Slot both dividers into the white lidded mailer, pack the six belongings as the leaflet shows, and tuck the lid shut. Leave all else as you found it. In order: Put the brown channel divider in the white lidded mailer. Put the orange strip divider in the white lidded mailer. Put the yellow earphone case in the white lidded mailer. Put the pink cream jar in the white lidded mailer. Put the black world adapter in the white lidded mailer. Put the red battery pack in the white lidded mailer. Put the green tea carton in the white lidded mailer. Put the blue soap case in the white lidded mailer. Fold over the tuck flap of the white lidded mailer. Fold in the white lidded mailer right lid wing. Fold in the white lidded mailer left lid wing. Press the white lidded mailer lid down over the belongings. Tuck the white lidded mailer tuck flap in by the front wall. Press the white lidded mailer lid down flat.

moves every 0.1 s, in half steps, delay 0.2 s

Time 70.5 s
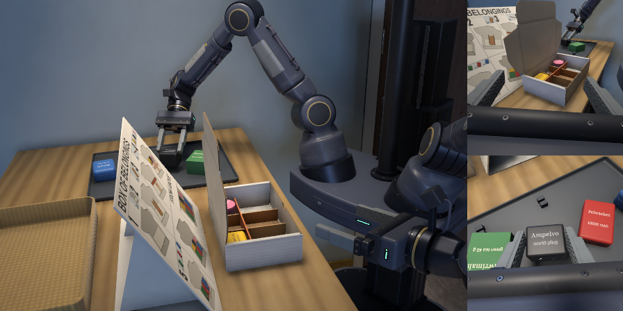C524 R444629555484564425402501521054e505537577 L536603411431507572572513568110e619556420

R569452423492504488500
R577462419492504488500
R581470421494504489500
R585476421494504489500
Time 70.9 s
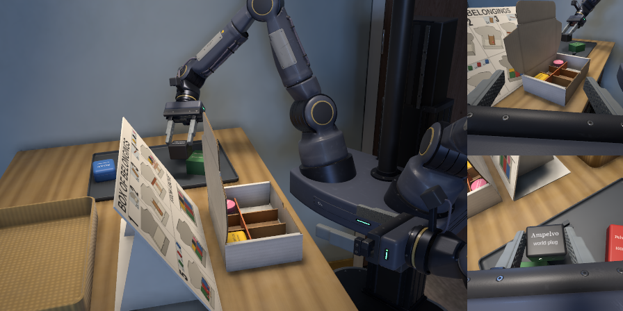C524 R455618541487562423403509524054e521529579 L536603411431507572572513568110e619556420

R583484420495504491500
R584490413
R579494409
R569498407500504500500
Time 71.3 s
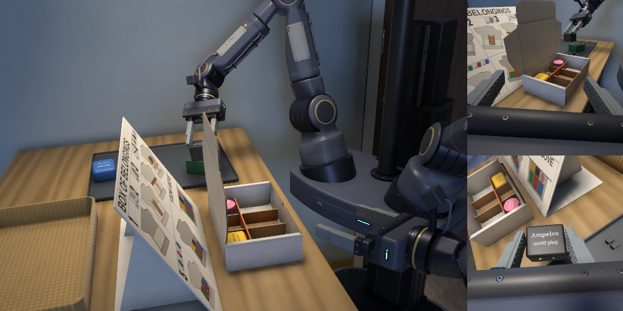C524 R469613527489560421405517526054e536527586 L536603411431507572572513568110e619556420

R558502403504510502500
R546504404507520505500
R533504410508528508500
R519502417508540508500
